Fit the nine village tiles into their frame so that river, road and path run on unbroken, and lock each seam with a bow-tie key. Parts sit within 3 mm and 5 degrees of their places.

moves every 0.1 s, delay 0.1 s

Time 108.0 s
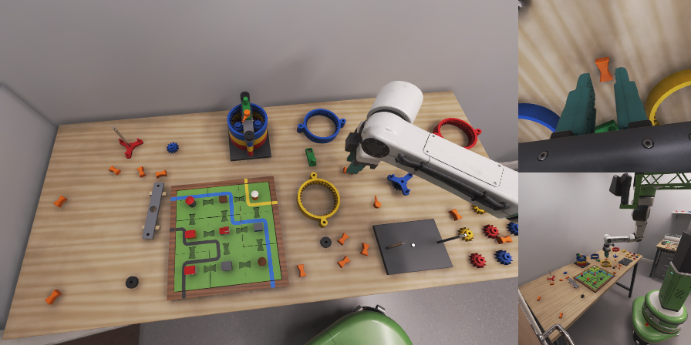C566 R562653325500600500482500402024e620587263 E470565

R501517500
R500510500501500500485
hold
R500501500
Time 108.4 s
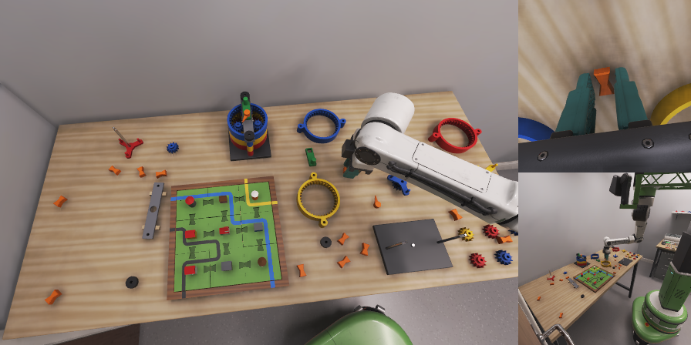C566 R562660325500600500482500402024e619589262 E470565

hold
hold
hold
hold
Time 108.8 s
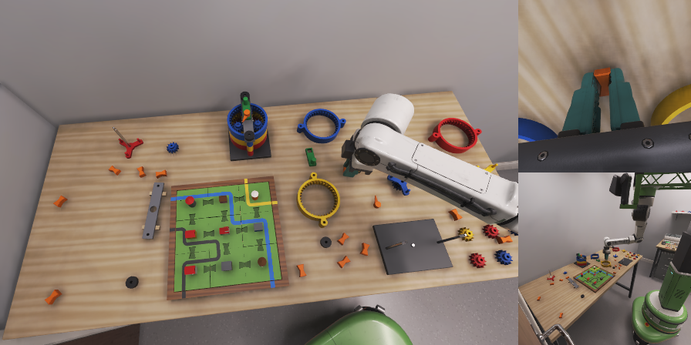C566 R562660325500600501482501402015e619589262 E470565

hold
R500498500
R500490500
R499480500
R497471499
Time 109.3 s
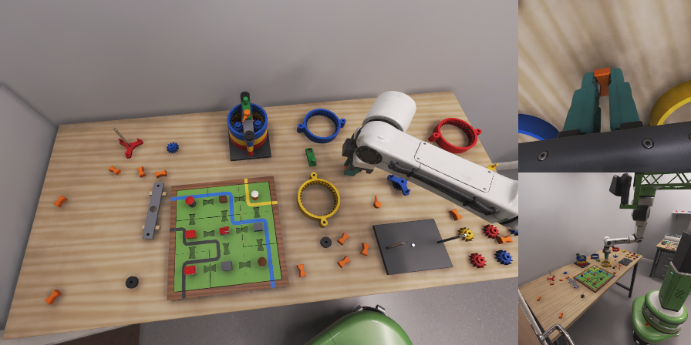C566 R562657325500600501482501402015e619589262 E470565

R491466497499499500500
R477470493499497500500
R462478489500495500500
R452487486500494499500
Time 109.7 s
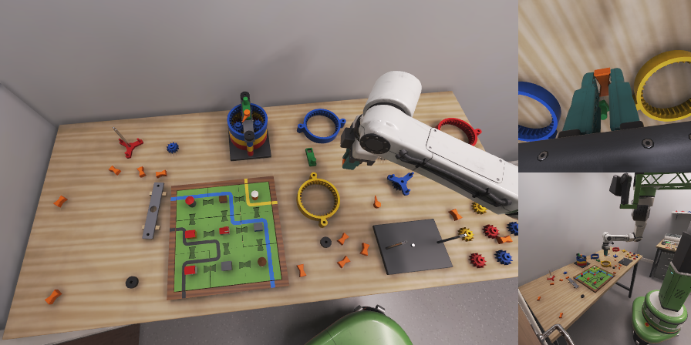C566 R554644323500600500485500401015e619587265 E470565

R446494485500494500500e473511524
R443499484500494500500e468513524
R443500483500494500500e468506530
R443500483500494500500e467500534
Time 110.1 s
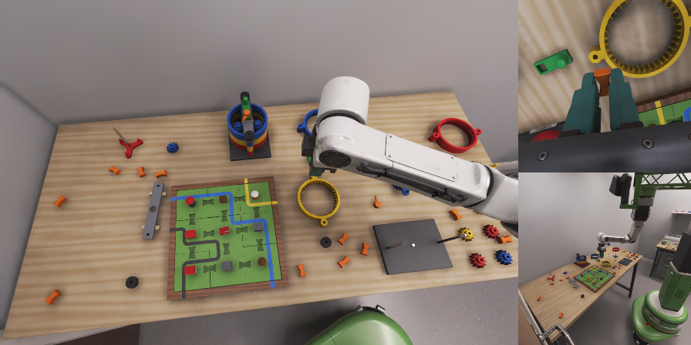C566 R531642316500600500494500400015e608592275 E470565

R443500484500494501500e463501532
R443500483500494501500e461497534
R444500483500494501500e457498529
R447501485500494500500
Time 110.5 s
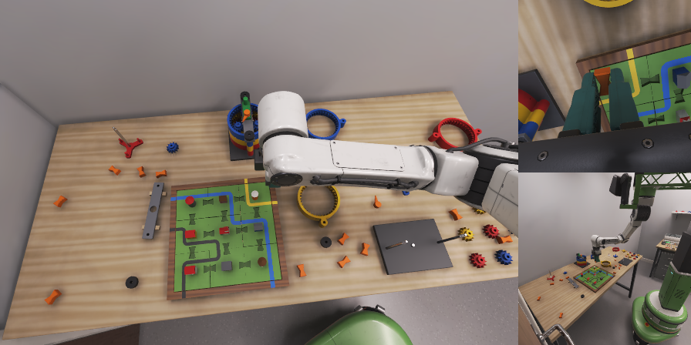C566 R506642309501600500503500400015e592591290 E470565

R452501486500494501500
R464503489500496501500
R477503494500497501500
R489502498
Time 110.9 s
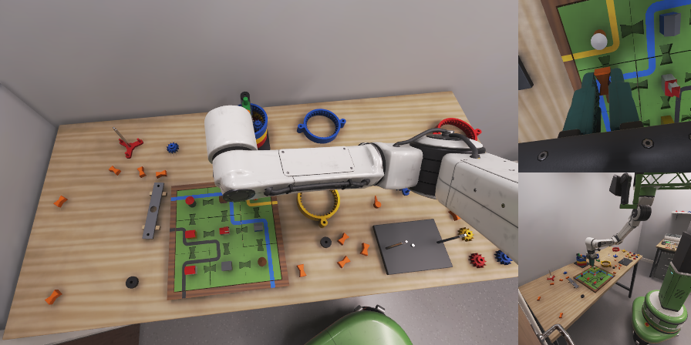C566 R488643303500600500510500401015e574593296 E470565

R497501499
hold
hold
R502507500
